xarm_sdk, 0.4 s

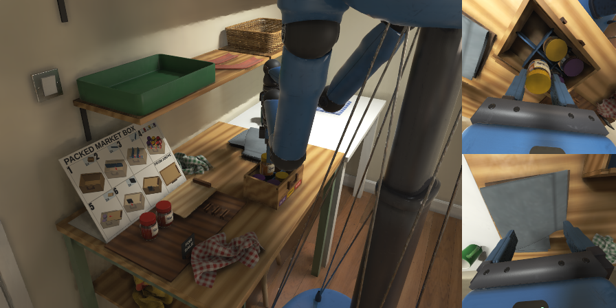R 584 -281 177, 0 0 -100, -33 94 0, 94. L 396 -72 144, 0 0 -100, -66 75 0, 49. Base. Camera -367 870 815, 63 -61 -48, -69 -72 0
right.set_servo_cartesian([584.2, -281.0, 177.2, -180.0, 0.1, -160.9])
right.set_gripper_position(850)
left.set_servo_cartesian([396.3, -71.8, 144.4, 179.9, 0.1, -138.4])
left.set_gripper_position(443)
base.move(0.0, 0.0, 0.0)

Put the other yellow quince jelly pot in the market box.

right.set_servo_cartesian([584.1, -280.8, 177.3, -180.0, 0.1, -160.9])
left.set_servo_cartesian([396.8, -72.2, 117.7, 180.0, 0.1, -138.4])
left.set_gripper_position(354)
